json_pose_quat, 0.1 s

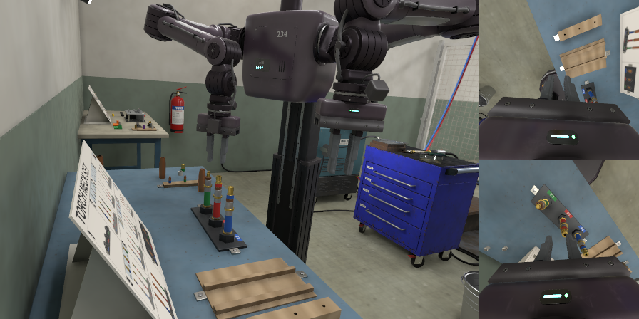R 379 17 207, 0 0 -100, -41 91 0, 27. L 449 400 286, 0 0 -100, 63 -78 0, 20. Base. Camera 1010 616 434, -75 -61 -25, -65 76 8
{"right": {"position": [0.379, 0.017, 0.207], "rotation": [0.000, 0.209, -0.978, 0.002], "gripper": 0.027}, "left": {"position": [0.449, 0.400, 0.286], "rotation": [0.003, 0.943, 0.332, 0.000], "gripper": 0.020}, "base": [0.000, 0.000, 0.000]}

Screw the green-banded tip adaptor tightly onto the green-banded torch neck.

{"base": [-0.004, 0.009, -0.087]}
